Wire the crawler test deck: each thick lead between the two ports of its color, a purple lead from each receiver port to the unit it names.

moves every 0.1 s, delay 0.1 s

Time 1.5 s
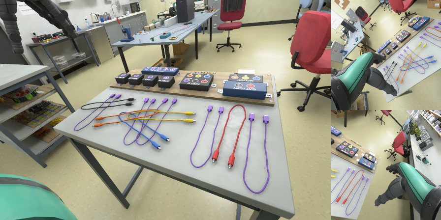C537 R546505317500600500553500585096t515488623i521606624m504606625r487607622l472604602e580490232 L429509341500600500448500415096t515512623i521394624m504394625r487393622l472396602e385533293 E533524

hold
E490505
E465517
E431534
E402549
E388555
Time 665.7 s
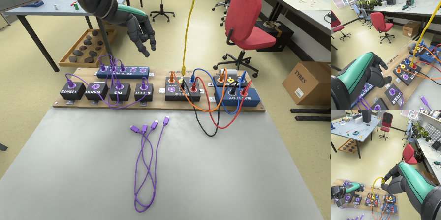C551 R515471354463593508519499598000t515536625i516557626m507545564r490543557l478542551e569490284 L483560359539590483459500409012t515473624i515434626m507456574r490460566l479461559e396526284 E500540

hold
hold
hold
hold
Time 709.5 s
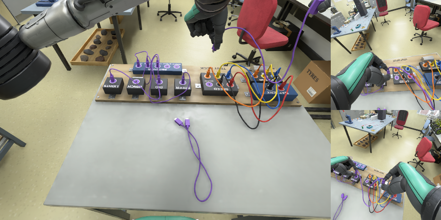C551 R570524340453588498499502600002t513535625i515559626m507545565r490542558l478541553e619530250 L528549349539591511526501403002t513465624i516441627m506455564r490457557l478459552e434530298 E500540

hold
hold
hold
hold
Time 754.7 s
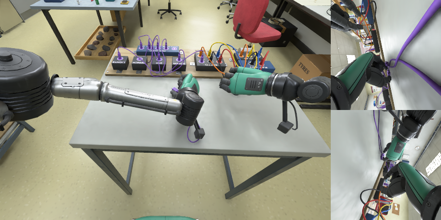C551 R549587351497557582400495500013t515527624i515567626m507543574r490540566l478539559e622537248 L506601357449556565424506436011t513472624i515435625m507456574r490460566l479461559e433543300 E500540

hold
Lt503500500
Lt504500500
hold
Lt503495500i501506500
L500505500t502495500
Li501506500
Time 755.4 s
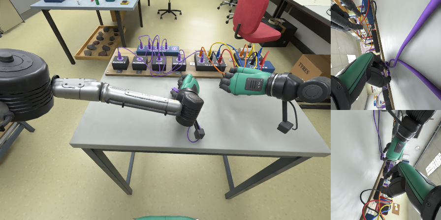C551 R549587352497557582400495500013t515527624i515567626m507543574r490540566l478539559e622537248 L506601357449556566424507436010t513470624i515435626m507456574r490460566l479461559e433543300 E500540

L499504499t502495500i501508499
L499504499i501509499
Lt501496500i501509499
L500503499t501496500i501509499
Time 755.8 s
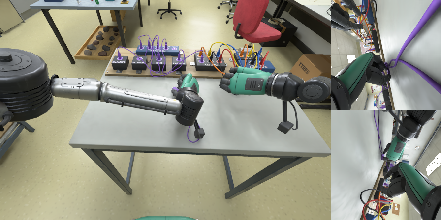C551 R549587351497557582400495500013t515527624i515567626m507543574r490540566l478539559e622537248 L506600357449556565424507435003t514466624i515438627m507456574r490460566l479461559e433543299 E500540

L500503498t501497499i501508498r500500499e502497500
Lt502491497i502513495m500500497r500500497l500500498
Lt502486495i503518493l501500497
Lm500500497r500500497
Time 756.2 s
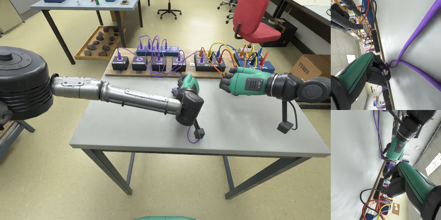C551 R549587352497557582400495500013t515527624i515567626m507543574r490540566l478539559e622537248 L506601357449556565424506436002t514465624i516441626m507456573r490460564l478461558e433542300 E500540

Lt502485495m500500497r500500497l501499497
Lm500500497r500500497
Lt502486495m500500497r500500497l500500498
Lm500500497r500500497l500500498
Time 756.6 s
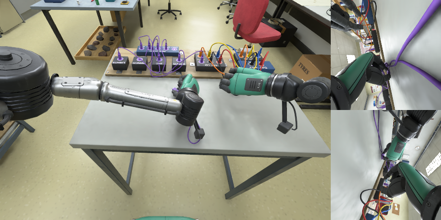C551 R549587352497557582400495500013t515527624i515567626m507543574r490540566l478539559e622537248 L506601357449556565424506436001t514465624i516441626m507456569r490460561l479460555e433542300 E500540

hold
Lm500500497r500499497l500499498
hold
Lm500500497
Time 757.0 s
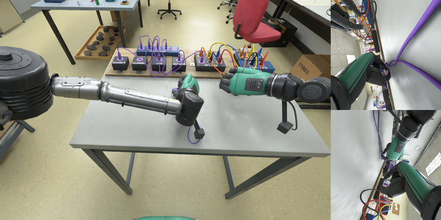C551 R549587352497557582400495500013t515527624i515567626m507543574r490540566l478539559e622537248 L506601357449556565424506436001t514465624i516441626m507456566r490460558l479460552e433542300 E500540

L497499500r500499499l500499499
L493493502
L485491504m500499499r499499499l500499499
L477491506t502489497i502512496r499499499
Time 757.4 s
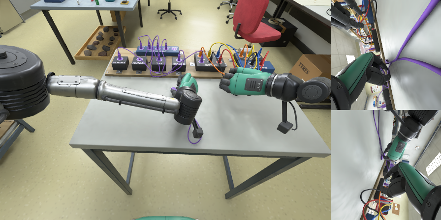C551 R549587351497557582400495500013t515527624i515567626m507543574r490540566l478539559e622537247 L504599357449557565424505436001t514465624i516441626m507456564r490459557l478459551e432542299 E500540

R494499500 L471494506t501493498i501508498r499498499
R486500500 L468494505r500499500l500500501e472491495
R476500501 L468495503i501508498m500501501r500500501e473490494
R468500502 L468495502l501501501
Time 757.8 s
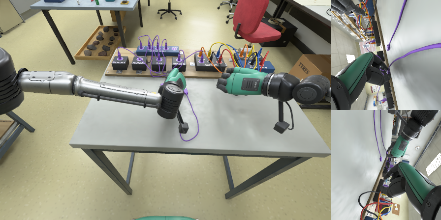C551 R545587351497557582400495500013t515527624i515567626m507543574r490540566l478539559e622536249 L493597359449557565424505436002t515465624i515441626m507455563r490457556l478458551e422539298 E500540

R461499503501500500500 L469495501m500500502r500500501l501501501
R455500504 L471495500
R452500504 L476495500
R451500504 L483496500
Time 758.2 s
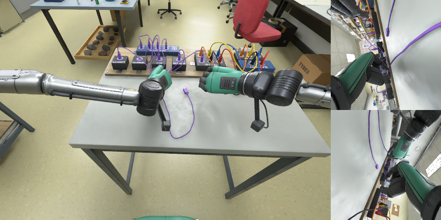C551 R529587353496556582400495499013t515527624i515567626m507543574r490540566l478539559e618540258 L481595359449557565424506436002t515465624i515441626m507455565r490458557l478459552e411536294 E500540

R457504503 L490498500
R464510502 L495499500
R476514502
R488515501
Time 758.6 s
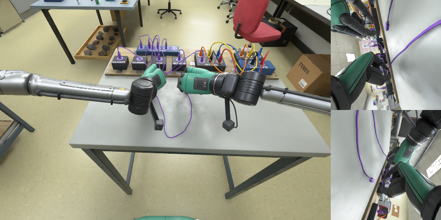C551 R513589353497557582400495500013t515527624i515567626m507543574r490540566l478539559e610548270 L477594359449557565424505436002t515465624i515441626m507455565r490458557l478459552e407535292 E500540

R497511500
hold
R500501499
hold
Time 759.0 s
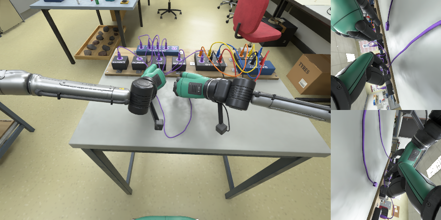C551 R511593354496556583400495499013t515527624i515567626m507543574r490540566l478539559e608552271 L477594359449557565424505436002t515465624i515441626m507455565r490458557l478459552e407535292 E500540

hold
R503503501500496499500i500498500
R506506501500491499500t501505499i501494499m500500499r500500499
R508506502500488500500t500502500i500498500m499500500r499500500
R504506500499486501500r500500501
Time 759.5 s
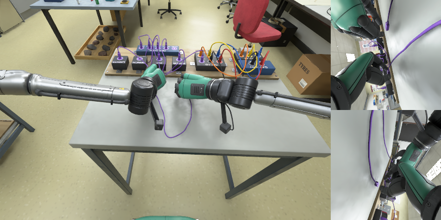C551 R512595354491556582400496492009t515529624i516563625m507543574r490540566l478539559e609549271 L477594359449557565424505436002t515465624i515441626m507455565r490458557l478459552e407535292 E500540

R504506502499487501500r500500501
R505508503500491500500
R506511503500495500500e489469513
R503513500e492487509 Le501497500
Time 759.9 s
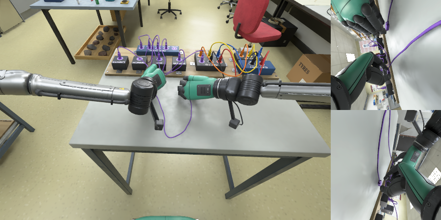C551 R514598355478556580403495477010t515529624i515564626m506543574r490540566l478539559e607533276 L477594359449557565424505436002t515465624i515441626m507455565r490458557l478459552e407535292 E500540

R502510500e496497504
hold
hold
Rt503499501
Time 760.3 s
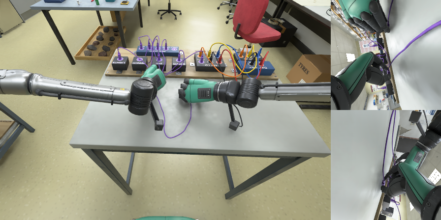C551 R514600355477556580403495476009t513530624i515564626m506543574r490540566l478539559e605530278 L477594359449557565424505436002t515465624i515441626m507455565r490458557l478459552e407535292 E500540

Rt504499501i500501500
Rt504500501i500499500 L500500500
Rt503505500i501494500
Rt503506500
Rt503507500i501493500
Rt502506500i501491499
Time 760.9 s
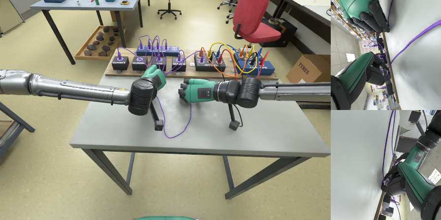C551 R514600355477556580403495476005t513533625i515562626m506543574r490540566l478539559e605530278 L477594359449557565424505436002t515465624i515441626m507455565r490458557l478459552e407535292 E500540

Rt502506500i501491499
Rt502505499i501492498
Rt503510497i502488496m501500498r500500498l501500499
Rt503515494i503483493m501500497r500500497l501500497
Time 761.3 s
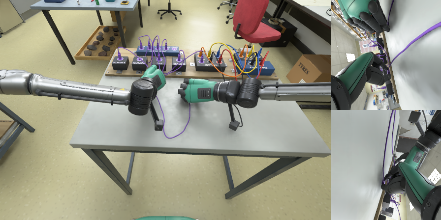C551 R514600355477556580403494475002t513535625i515560627m506543574r490540566l478539559e605530278 L477594359449557565424505436002t515465624i515441626m507455565r490458557l478459552e407535292 E500540

Rt503516494i503481493
Ri503480493m500500497r500500497l501500497
Rt503515495m500500497r500500497
Rm500500497l500500498
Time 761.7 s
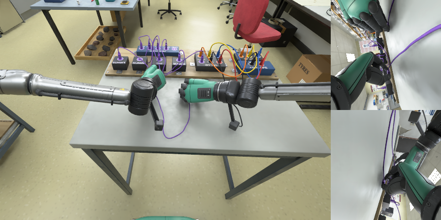C551 R514600355476556580403494475000t513536624i515560627m507543571r490540563l479539556e605530278 L477594359449557565424505436002t515465624i515441626m507455565r490458557l478459552e407535292 E500540

Rm500500497r500500497l500500498
hold
Rm500500497r500501497l500501498
hold
Rm500500497r500501498l500501498
R501503500
R500499500499501499500
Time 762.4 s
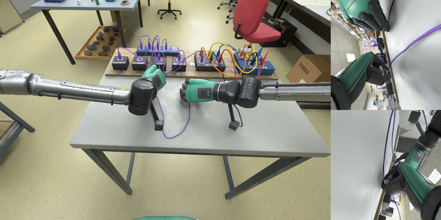C551 R514600355476556580403494475000t513536624i515560627m507544565r490541558l479541552e605530278 L477594359449557565424505436002t515465624i515441626m507455565r490458557l478459552e407535292 E500540

R498494499499502499500m500501498r500501499l500501499
R497492498499504500500
R499491499500507499500t502512496i503486495
R503493500500508499500t501511497i502487496r499501499
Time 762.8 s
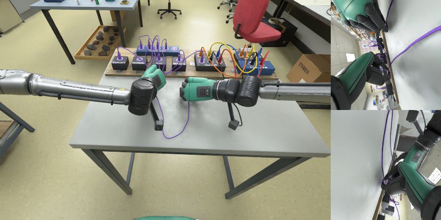C551 R513598355479557580403494478001t514535625i515559626m507545563r490541557l478541551e607534276 L477594359449557565424505436002t515465624i515441626m507455565r490458557l478459552e407535292 E500540

R503492500501511499500t502513496i503485495 L501495499499500499500
R500488501501513500500i502487496r499501499 L501490498498500498500
R499487500501515500500t502511497i501489497r500501500 L501483498494500496500
R499483501501513500500t502510497i501491497m500500501l500500501 L501477497489500493500
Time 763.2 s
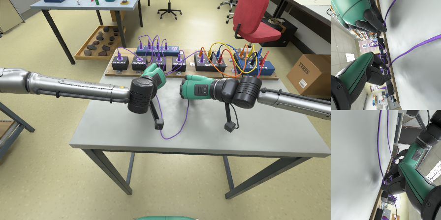C551 R514595355491557582400495492002t513535625i517558626m507545563r490542556l478542551e609551270 L478593359450558564424505436002t515465624i515441626m507455565r490458557l478459552e406534291 E500540

R498479498495509500500i501490496m500500502r500500501 L501471497484500489500t501492498
R499472496487505501500i502490497 L502467497480500486500e487480491
R499462495478502502500l501499501 L502465497479500485500e489479491
R499457493471500502500i502489497r500500501 L502465497479499484500t501490497i502511497m500500499e491483492
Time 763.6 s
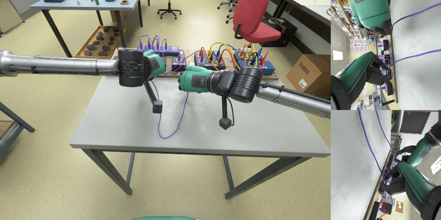C551 R514587354502563578400495506002t513535625i516559626m507545564r490543557l478542552e608552271 L479583357459576551424503435002t515465624i515441626m507455565r490458557l478459552e402528289 E500540

R498451492467501503500t502512497i502487496l501500500 L502466496480498484500t501489496i502512496r500500499l500499499e493486493
R497449491466502505500t502513496i502486495m500500499r500500499 L500466497480496483500t501488496m500500498
R498448494467506507500t502515495i502484494l500501499 L500466498481493483500t500493498i501508497
R499449497468509508500t503516495i502483494r500501498 L498466500483491483500m499500500
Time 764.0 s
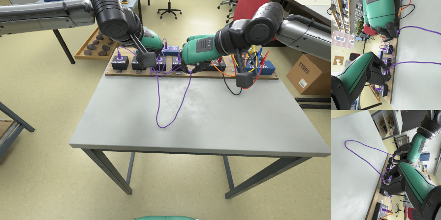C551 R514570350500589545401495510002t514535625i517559627m507545564r490542558l479541552e605539278 L480569355477594527427502432002t514465624i516441626m507455564r490458557l478458552e399522286 E500540

R501454501470514510500m500500499 L497469502485488483500t501493498r500500501l501501501
R501461504473518511500t502512497i501488496 L495473504487485483500t501492498i501508498m500500501
R502467507478523512500t502509498i501491497 L494476505489482484500
R503470508482527512500m500500501r500499501e501487498 L493478506491480486500
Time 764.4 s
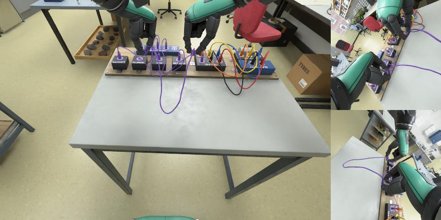C551 R513552348492600506405491530002t514535625i516558626m507545563r490543556l478542551e598533285 L480557355498600505439503421002t514465624i516441626m506455564r490458557l479459552e398521285 E500540

R504472509486530512500t502510497l501499501 L491479507492479487500
R504472510489531511500m500500502 L489480508494478489500
R504473511490532511500 L486484510496476490500e496492495
R505473513490532511500i501490497r500500501l500500501 L484486511497475491500
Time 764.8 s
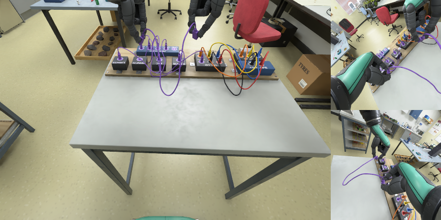C551 R514540352476597491426488566002t514535625i516559626m507545564r490542557l479541552e599529284 L477549358517598496465502406002t514465624i515440626m507455564r490458558l479459552e397520284 E500540

R506476516491532511500t502512496i502488496 L482490511496476491500
R508479518491532510500t501510497i501490497m500500499 L480493511496476491500
R511486520490533510500e500489498 L479498510497477492500
R513492522490532510500e500490498 L480501509497478492500
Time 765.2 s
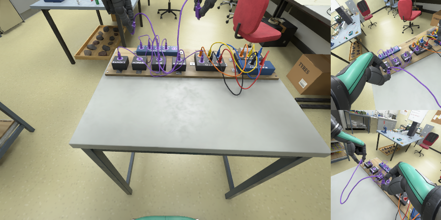C551 R515531357460591492458490590002t514535625i516559626m507545565r490542558l478541553e600524282 L472544362529596498494500400002t514465624i515440626m507455564r490458558l479459552e395517281 E500540

R512499520492527509500i502490497m500500501e500492498 L485502507498483494500
R510503515495519506500e500497499 L489502506498488496500
R506502509498511504500 L494501503499494498500
hold
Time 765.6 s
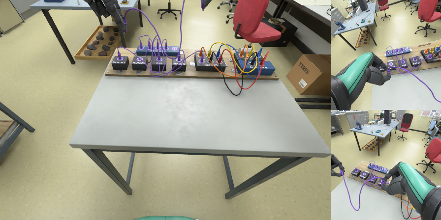C551 R520529366447585501500499600002t514535625i516559626m507545565r490542558l478541553e600521282 L464544366539592504522495403002t514465624i515440626m507455564r490458558l479459552e393518280 E500540

R501500500500501500500 L499500500
hold
hold
hold
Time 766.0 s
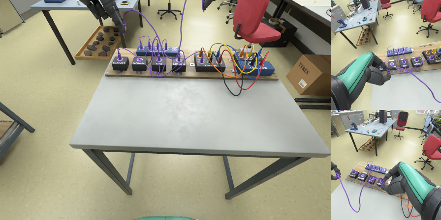C551 R520530367446584502505500600002t514535625i516559627m507545565r490542558l478541553e600522282 L463545367539592504524494403002t514465624i515440626m507455564r490458558l479459552e393518280 E500540

hold
B503500500
B510499500
B517499500
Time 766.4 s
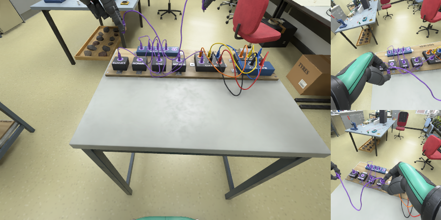C551 R520530367446584502504500600002t514535625i516559627m507545565r490542558l478541553e600522282 L463545367539592504524494403002t514465624i515440626m507455564r490458558l479459552e393518280 E500540

B524499500
B529499499
B534498499
B536497499
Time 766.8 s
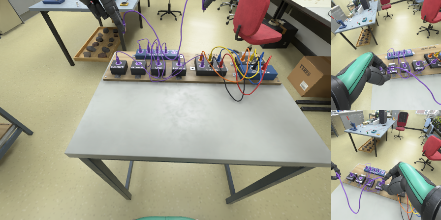C551 R520530367446584502504500600002t514535625i516559627m507545565r490542558l478541553e600522282 L463545367539592504524494403002t514465624i515440626m507455564r490458558l479459552e393518280 E500540

B537497500
B535498500
B533499500
B529499500
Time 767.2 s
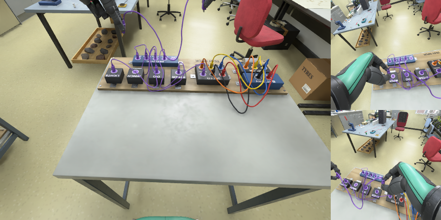C551 R520530367446584502504500600002t514535625i516559627m507545565r490542558l478541553e600522282 L463545367539592504524494403002t514465624i515440626m507455564r490458558l479459552e392518279 E500540

B524498500
R500499499 B517499500
B510499499
hold
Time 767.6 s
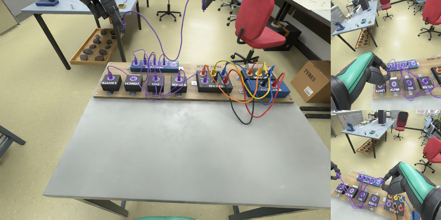C551 R520530367446584502504500600002t514535625i516559627m507545565r490542558l478541553e600522281 L463545367539592504524494403002t514465624i515440626m507455564r490458558l479459552e393518279 E500540

hold
hold
hold
hold
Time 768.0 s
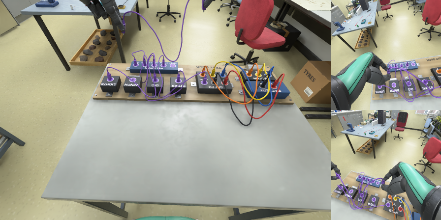C551 R520530367446584502504500600002t514535625i516559627m507545565r490542558l478541553e600522282 L463545367539592504524494403002t514465624i515440626m507455564r490458558l479459552e393518280 E500540

hold
hold
hold
hold
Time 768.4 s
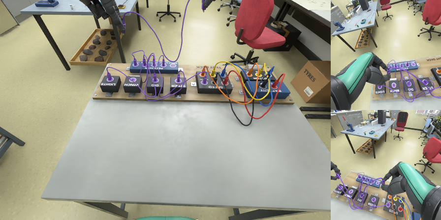C551 R520530367446584502504500600002t514535625i516559627m507545565r490542558l478541553e600522282 L463545367539592504524494403002t514465624i515440626m507455564r490458558l479459552e393518280 E500540

L500505501
L499513502500501499500
L498522504501502497500
L498528505502504494500
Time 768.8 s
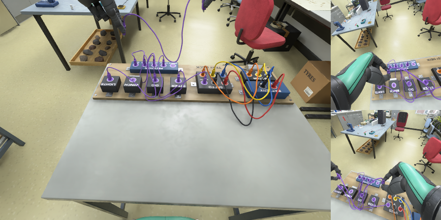C551 R520530367446584502504500600002t514535625i516559627m507545565r490542558l478541553e600522282 L463547367539592504524494403002t514465624i515440626m507455564r490458558l479459552e392519280 E500540

L497535506502506491500
L496541507502507489500
Rt503509498i501490497 L496547506503507489500t502492497m500501501e489524492
L498550504503506491500t502490497i502510497e492522493
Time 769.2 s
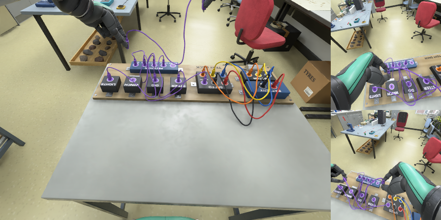C551 R520530367446584502504500600002t514535625i516559627m507545565r490542558l478541553e600522282 L463558369548588503517494402002t514465624i515440626m507455564r490458558l479459552e389528278 E500540

L498546500t502489496i502512496m500500499r500499499l500499499e495518495
L500538495t502488496i502513495e496514495
L500525487500500499500t501492498i501509498e494508493
L500513482t501493498i501507498
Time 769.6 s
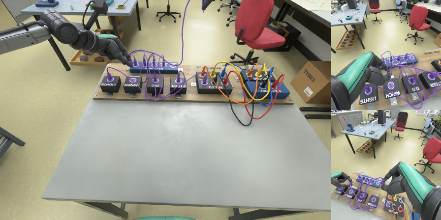C551 R520530367446584502504500600002t515534625i516559626m507545565r490542558l478541553e600522282 L462577370556583502510496401001t515465624i516441626m507456564r490457557l478459552e386535276 E500540

Rt500510497 L500504483m500500501r500501500l500501501
L500501487r500501501
L500500493i502510497
hold
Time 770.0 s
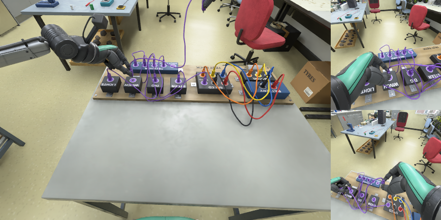C551 R520530367446584502504500600002t514535625i516559626m507545565r490542558l478541553e600522282 L462582363557582503510496401002t515465624i516440626m507455564r490458557l478459552e383536272 E500540

hold
hold
hold
hold
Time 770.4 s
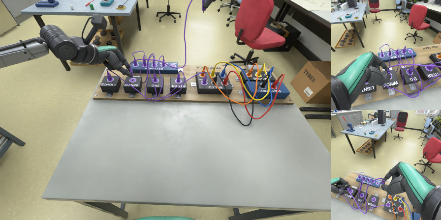C551 R520530367446584502504500600002t514535625i516559626m507545565r490542558l478541553e600522282 L462582363557582502510496401002t515465624i516441626m507455565r490458558l478459553e383536272 E500540

hold
L500501498503502500500
L501503497506504500500
L501504497
L500504499
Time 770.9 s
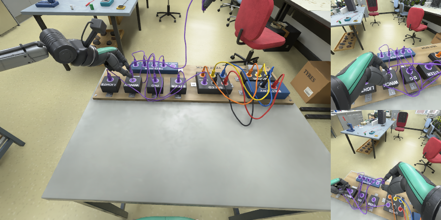C551 R520530367446584502504500600002t514535625i516559626m507545565r490542558l478541553e600522282 L463583362557582504507501400002t515465624i516441626m507455565r490458558l478459553e382537271 E500540

hold
hold
hold
L500500500500501499500
hold
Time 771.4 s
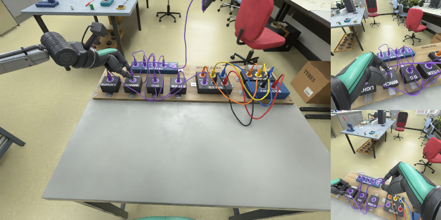C551 R520530367446584502504500600002t514535625i516559626m507545565r490542558l478541553e600522282 L463584362557582505507501400002t515465624i516441626m507455565r490458558l478459553e382537270 E500540

L500501500500501499500
L500501500
L500502500
L500503499
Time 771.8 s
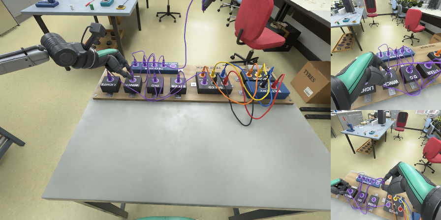C551 R520530367446584502504500600002t514535625i516559626m507545565r490542558l478541553e600522282 L463585362558581504505501400002t515465624i516441626m507455565r490458558l478459553e382538270 E500540

L500504499
L500504499
L500504500t501492498i501511497
Lt500490497i501512496m500500499r500499499l501499499
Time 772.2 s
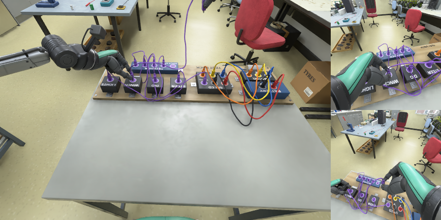C551 R520530367446584502504500600002t514535625i516559626m507545565r490542558l478541553e600522282 L463585362558581504505501400002t515465624i516441626m507455565r490458558l478459552e382538270 E500540

Lt501489497i502514496
Lt501487496i502515495r500499498
Lt501486495i503516494m500500499l500500499
Lt501485495i502517493
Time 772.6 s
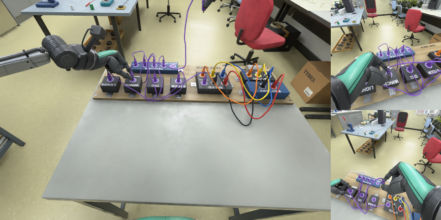C551 R520530367446584502504500600002t514535625i516559626m507545565r490542558l478541553e600522282 L463585362558581504505501400002t515465624i516442626m507455564r490457557l479458552e382538270 E500540

Li503516494
hold
hold
L500503501497505500500
